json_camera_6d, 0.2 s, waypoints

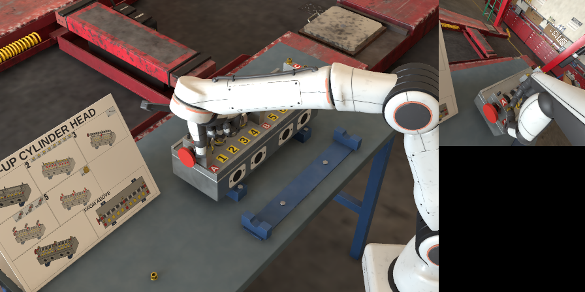R -29 2 1446, 1 73 69, 29 -66 69, 1, tips 24 49 155, 26 79 158, 9 63 99, -14 59 88, -31 58 79. Base. Camera 1178, 0 -73 -68
{"arm": {"position": [-0.029, 0.002, 1.446], "rotation": [-0.958, -0.194, 0.213, 0.288, -0.659, 0.695], "gripper": 0.001, "thumb": [0.024, 0.049, 0.155], "index": [0.026, 0.079, 0.158], "middle": [0.009, 0.063, 0.099], "ring": [-0.014, 0.059, 0.088], "little": [-0.031, 0.058, 0.079]}, "base": [0.000, 0.000, 0.000]}

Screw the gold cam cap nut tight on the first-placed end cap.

{"arm": {"position": [-0.030, 0.002, 1.446], "rotation": [-0.957, -0.194, 0.214, 0.289, -0.658, 0.695], "gripper": 0.007, "thumb": [0.025, 0.044, 0.155], "index": [0.026, 0.084, 0.157], "middle": [0.009, 0.063, 0.099], "ring": [-0.014, 0.059, 0.088], "little": [-0.030, 0.058, 0.079]}, "base": [0.000, 0.000, 0.000]}
